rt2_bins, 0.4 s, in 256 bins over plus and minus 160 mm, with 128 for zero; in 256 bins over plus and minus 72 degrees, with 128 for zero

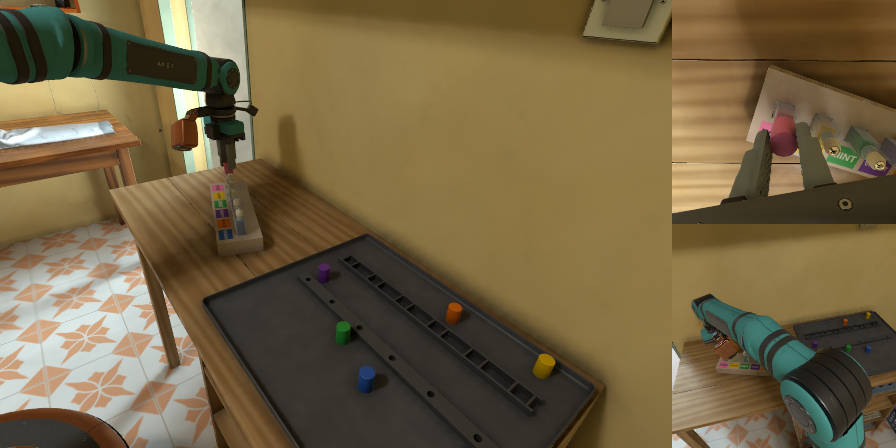R 748 291 880, 0 0 -100, 15 -99 0, 23. Camera 289 -605 1278, 60 61 -51, 73 -68 5

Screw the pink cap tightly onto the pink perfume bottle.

0 128 128 128 128 127 45 213
